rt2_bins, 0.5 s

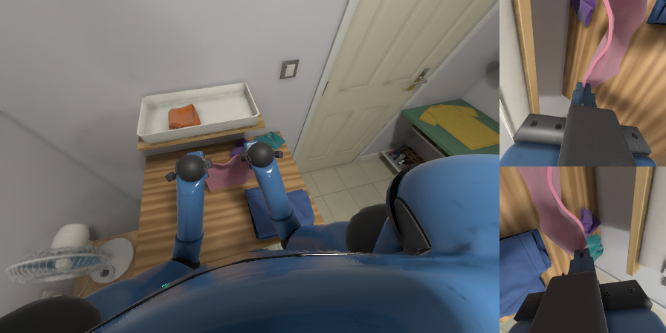R 507 -121 1069, 61 0 -79, 79 0 61, 5. L 508 73 1071, 60 0 -80, -80 0 -60, 3. Base. Camera 98 -18 1629, 53 -14 -84, -26 -97 0

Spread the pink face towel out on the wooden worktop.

0 103 190 126 127 134 128 248 103 191 125 128 133 129 254 128 128 128
